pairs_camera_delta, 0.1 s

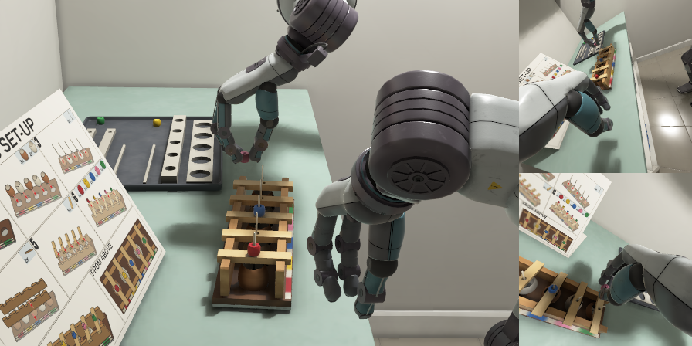R -22 -38 1206, -2 92 39, -99 -7 12, 9, tips 21 44 154, 34 72 155, 9 75 154. L 104 129 786, -1 92 38, 40 36 -84, 20, tips 21 -38 153, 30 -78 155, 6 -78 154. Base. Camera 559, 2 -92 -38

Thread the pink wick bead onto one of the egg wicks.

R: position x=+20 y=+8 z=-26 rotation rx=+0.0 ry=-2.8 rz=-1.1 grip=-9 thumb thumb_x=+1 thumb_y=+6 thumb_z=-2 index index_x=+0 index_y=-2 index_z=-1 middle middle_x=+0 middle_y=-2 middle_z=-1 | L: position x=+0 y=-1 z=+0 rotation rx=+0.0 ry=+0.0 rz=+0.1 grip=+1 thumb thumb_x=+0 thumb_y=+0 thumb_z=+0 index index_x=+0 index_y=+0 index_z=+0 middle middle_x=+0 middle_y=+0 middle_z=+0 | base forward=+0 left=+0 turn_left=+0.0
